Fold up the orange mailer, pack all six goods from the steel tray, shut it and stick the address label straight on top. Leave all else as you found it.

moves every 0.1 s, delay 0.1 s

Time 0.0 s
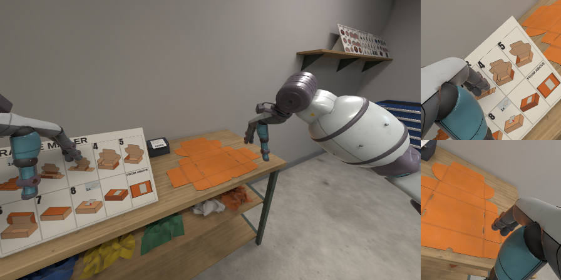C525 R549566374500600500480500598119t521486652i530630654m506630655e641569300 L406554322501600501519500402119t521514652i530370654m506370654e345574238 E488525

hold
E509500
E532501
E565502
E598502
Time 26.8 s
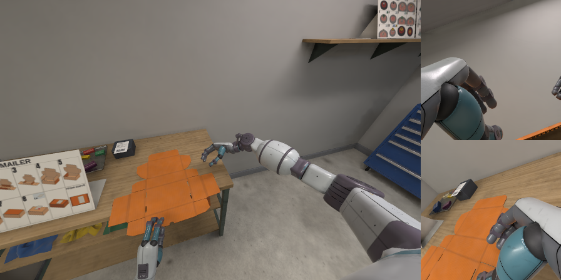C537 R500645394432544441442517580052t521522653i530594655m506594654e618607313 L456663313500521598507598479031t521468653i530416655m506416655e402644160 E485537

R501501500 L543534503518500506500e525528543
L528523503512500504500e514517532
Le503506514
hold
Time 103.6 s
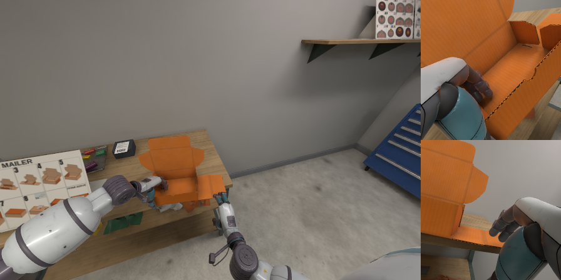C537 R510676335470567568511432572089t521503653i530613655m506613655e619646216 L437667353511599500475503403085t522494654i530390655m505387653e356610235 E485537

R500548492515505499500e487508503 Lm501501502
R498548502512504499500 Lt500499500
R495533516509502499500
R494518527506501500500 Lt500499500
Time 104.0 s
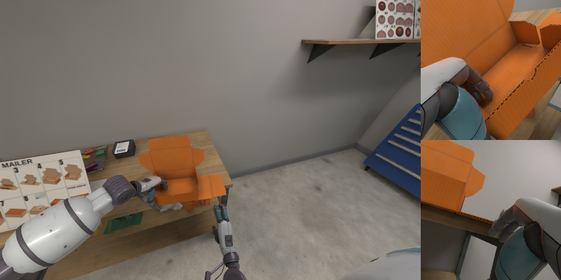C537 R510693336475553581514419557089t521503653i530613655m506613655e612650220 L437668353511599500475503403083t522494653i530392655m505388653e356610235 E485537

R494507536504501500500 Lt499500500i500499500
R495502533502501500500
R497500519501501500500
hold
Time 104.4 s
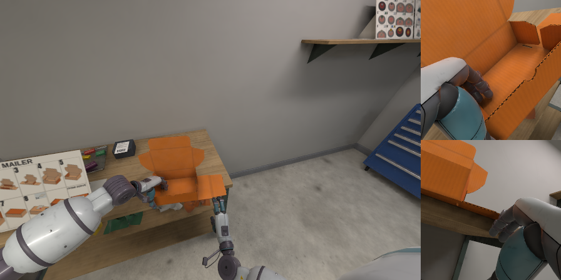C537 R508694348475548584515416552089t521503653i530613655m506613655e606654228 L437668353511599500475503403084t521495653i530391655m505388653e356610234 E485537

R500501500
Lt499500500
Lt500501500
hold
R500500500
Lt500499500
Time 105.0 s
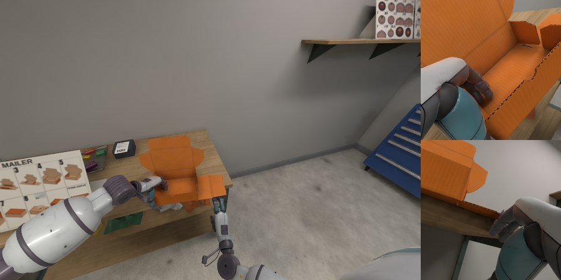C537 R508694348476548584515416553089t521503653i530613655m506613655e607654227 L437668353511599500475503403086t521496653i530391655m505388653e356610235 E485537

hold
R500501501
hold
R500500501
R499490500498500501500
R497476500496500502500
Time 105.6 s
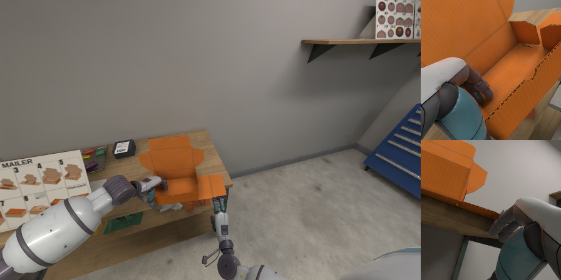C537 R508692348475549584515417553089t521503653i530613655m506613655e607653227 L437668353511599500475503403085t522495653i530391655m505388653e356610235 E485537

R494464500492500505500
R491457500488500509500
R488457501484502511500e493503490
R486460502482503511500e488506498
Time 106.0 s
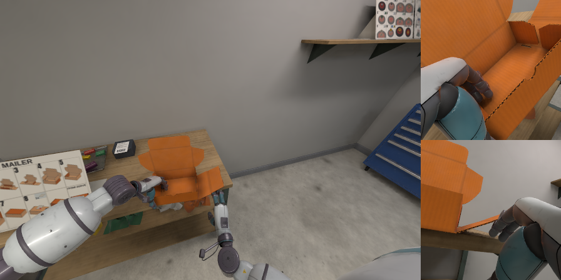C537 R504675347470560574525430566089t521503653i530612655m506613655e606653222 L437668353511599500475503403085t522495653i530391655m505388653e356610235 E485537

R485467504480501506500e489507512
R486473507479499500500i500502500e491506528
R487477508479498496500e490505540
R487478509480497494500e485505546
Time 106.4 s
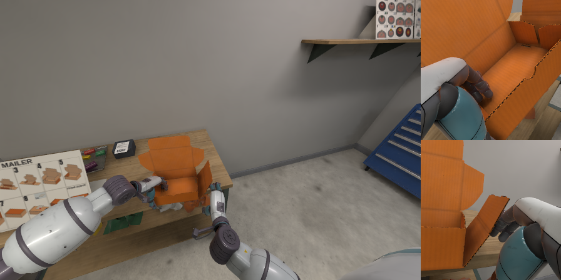C537 R498663348468578554528453584090t521503653i530614655m506613654e602656232 L437667353511599500475503403085t522495653i530391655m505387653e356610235 E485537

R483479508487499494500e475508538
R478479509497502496500e467510525
R479483510506500497500
R484487511513496496500
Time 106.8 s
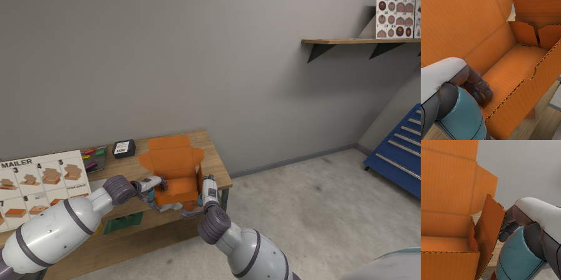C537 R491654352473583548525458587090t521503653i529614655m506613654e592659243 L438668353511599501475503403085t522495653i530391655m506388653e356610235 E485537

R488492511517492496500
R490494510517490496500i501500499
R488497507512487494500e524489517
R486499504506484491500e527485530
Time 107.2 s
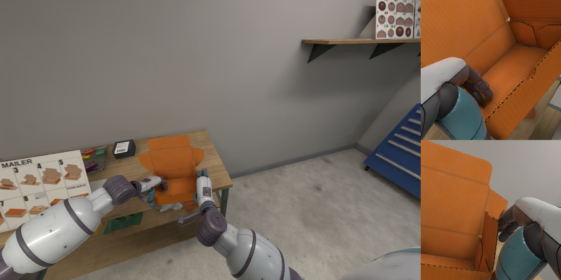C537 R485651356471573562509438578090t521503653i530613654m506613654e598656248 L437668353511599501475503403085t522495653i530391655m505387653e356610235 E485537

R486501504499483489500i501500500
R486504505492485488500
R485504507487489487500
R485506506485492487500i501499501
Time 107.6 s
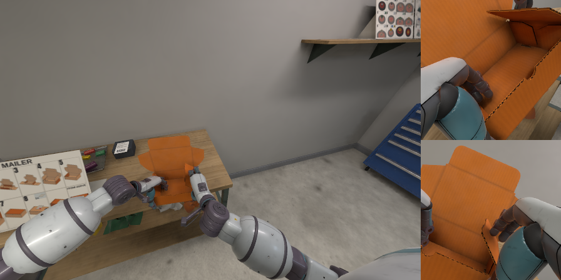C537 R479652357475585547480448583090t521503653i530614654m506613654e603650266 L437667353511599500475503403085t522495653i530391655m505387653e356610235 E485537

R486506506483495487500
R487507507482498487500e474492544
R490509506481498487500
R493512505480497488500
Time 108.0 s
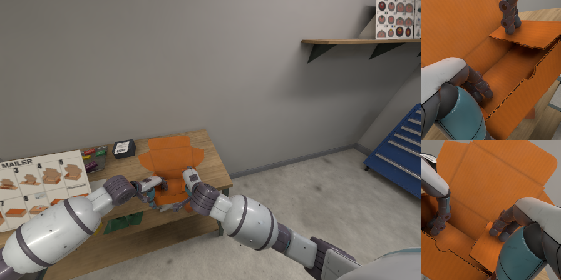C537 R475656358490597523469475592090t521503653i530613655m506614654e593647283 L438668353511599500475503403085t522495653i530391655m505388653e356610235 E485537

R498514501480500490500
R502515498480504492500i499500500
R504521500483499497500m499497501
R503523504488491502500
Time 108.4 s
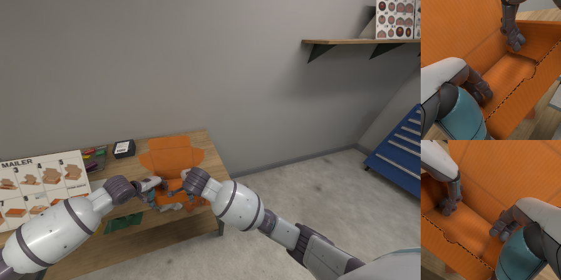C537 R476662357498600500468500595090t521503653i530613655m506614654e586646290 L438668353511599501475503403085t522495653i530391655m506387653e356610235 E485537

R503517505494492503500m499497500
R501506504498497502500
hold
hold
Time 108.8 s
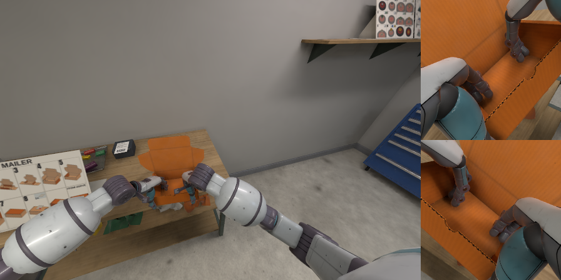C537 R476666357496600494461504592089t521503653i529613655m506612654e588645290 L437667353511599501475503403085t522495653i530391655m505387653e356610234 E485537

Rm499500500
Rm499501500
R502501502500499499500 L501507498494498503500
R504500502500496497500 L501501498493495506500
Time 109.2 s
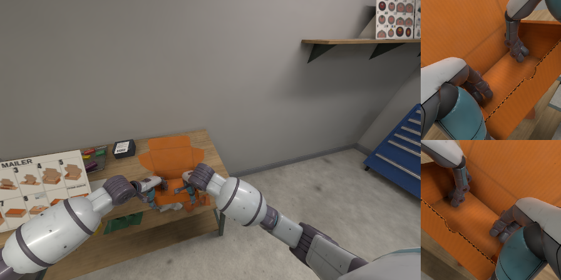C537 R476666357496600494460504592089t521503653i529613655m506612654e589645290 L438667352509600500476502403086t522495653i530391655m506386653e356610235 E485537

R504499503501497496500 L501497499494493507500m500501501
R504498503501500496500m499501500 L499495501495492507500e505499515
R504498503501504496500 L497495502497491506500
R504498504500507497500 L496496503498491505500t500502500i500496500
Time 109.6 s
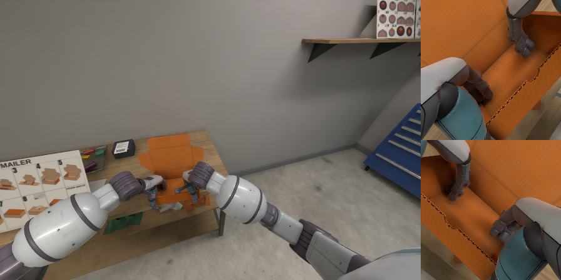C537 R478665358502600495460505591090t521503653i529613655m506614655e589643292 L437665352500600495488495401086t521495653i530391655m507386654e358610239 E485537

R508500510500505498500 L502499507499493503500
R514501519500502498500 L508500515499494502500
R519502525500500498500m497497500e513490509 L513502520499495501500
R521502528500499499500m496496500 L516502521500495501500
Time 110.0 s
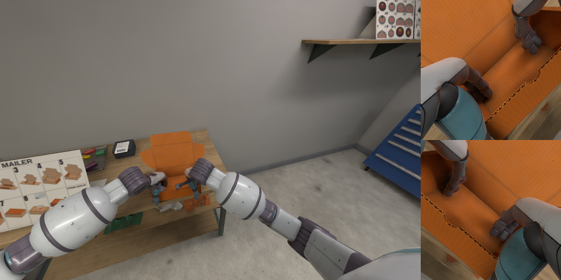C537 R482664364504600495462506592091t521503653i529613655m508616655e590641295 L441664358499600494495494400090t521497653i530388655m509385654e364613247 E485537

R521502527500499500500m496495500 L516502521500495501500m496504500
R521501526501499500500 L515501521500495501500
R520501527501499499500m495495500 L515501521500495501500m495505500
R520502527500499499500m495495499 L515502521501495501500
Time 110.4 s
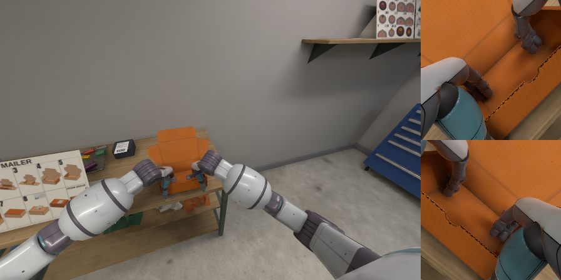C537 R491664377504600495457506590090t521503653i529613655m507615655e595637298 L450664368499600493500493400090t521497653i530388655m509385655e373617257 E485537

R518502523500499500500m495495499 L511502518501495501500m494505500e515503517
R515502518 L507501512m494505500
R510501510m495495500 L502501506500497501500m494505500
R506501504 L498502501500497501500m494505500
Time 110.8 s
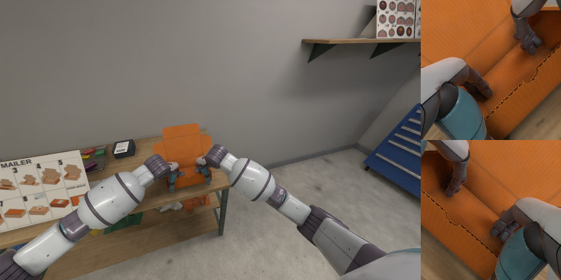C537 R494665382504600495454506589090t521503653i529613655m507614654e598634299 L454665372498600493502493400090t521497653i530387655m507386655e377618263 E485537

hold
hold
hold
Lm496503499
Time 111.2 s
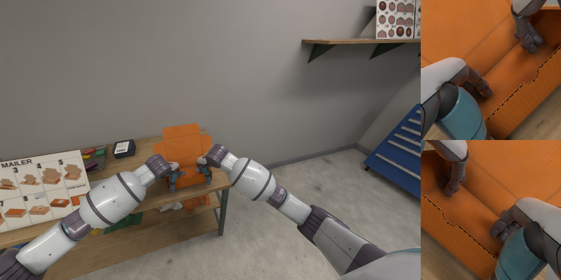C537 R495665383504600495454506589089t521503653i529613655m506612654e598634300 L454665373498600494503494400089t521497653i530387655m505388655e378618263 E485537

hold
hold
Rm496497500
Lm497502500
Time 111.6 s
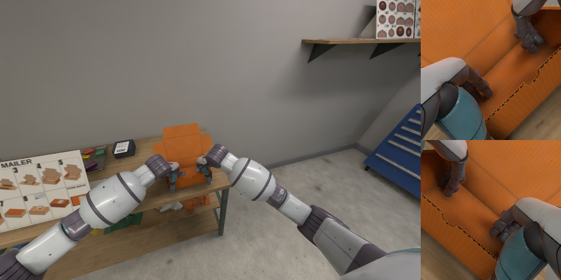C537 R495665383504600495454506589089t521503653i529613655m505612655e598634300 L454665373498600494503494400089t521497653i530387655m505388654e378618263 E485537

hold
Rm496498500 Li500499499
R504501501500501499500 L497503499500498500500
R505501502500499499500m497498499 L498507499500499499500m498502500
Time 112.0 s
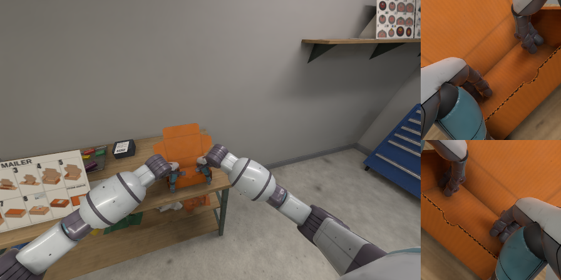C537 R495665383504600495453506588089t521503653i529613655m505613655e598634300 L454665372499600494502494400089t521497653i530387654m505387654e378618263 E485537

R505500503501498499500 L499510499501499499500
R505500504501497499500 L499511498501499498500i500500501
R507499503500496499500 L499511498
R508496503500495499500 L499510498498500499500i501501501
